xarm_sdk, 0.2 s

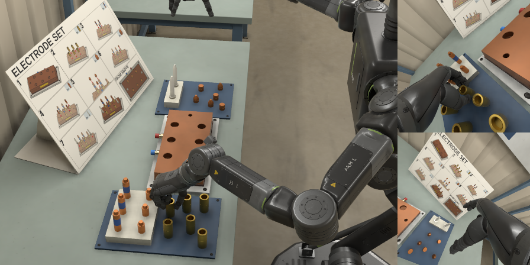R 550 -289 321, 0 0 -100, 100 0 0, 96, tips 15 -12 123, 24 105 124, 6 106 125, -10 40 66, -22 39 59. L 548 266 42, 0 0 -100, -98 18 0, 18, tips 15 -30 124, 24 -63 125, 6 -63 125, -10 -40 64, -21 -39 58. Base. Camera 359 1396 1192, 8 -78 -62, -99 -10 0
right.set_servo_cartesian([550.0, -289.0, 321.1, -179.8, 0.0, 90.0])
right.set_gripper_position(850)
right.move_thumb(15.1, -12.3, 123.0)
right.move_index(23.9, 105.4, 124.4)
right.move_middle(6.1, 106.3, 125.3)
right.move_ring(-10.0, 39.9, 66.3)
right.move_little(-21.6, 39.1, 59.4)
left.set_servo_cartesian([548.5, 265.6, 41.5, 179.9, 0.0, -100.3])
left.set_gripper_position(162)
left.move_thumb(15.3, -30.0, 124.1)
left.move_index(24.0, -63.4, 125.2)
left.move_middle(5.9, -63.3, 125.2)
left.move_ring(-9.9, -40.1, 64.4)
left.move_little(-21.2, -39.1, 58.2)
base.move(0.0, 0.0, 0.0)

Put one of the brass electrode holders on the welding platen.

right.set_servo_cartesian([550.0, -289.1, 321.1, -179.8, -0.1, 90.0])
right.move_thumb(14.9, -12.0, 123.1)
right.move_index(23.6, 105.5, 124.3)
right.move_middle(5.4, 106.3, 125.3)
right.move_ring(-10.3, 39.9, 66.9)
right.move_little(-21.3, 38.7, 59.9)
left.set_servo_cartesian([548.5, 265.6, 48.3, 179.9, 0.0, -100.3])
left.set_gripper_position(30)
left.move_thumb(16.3, -42.0, 121.1)
left.move_index(23.0, -56.4, 124.2)
left.move_middle(5.9, -57.3, 123.2)
left.move_ring(-9.9, -40.1, 61.4)
left.move_little(-20.2, -39.1, 55.1)
base.move(-0.1, 0.2, 0.0)
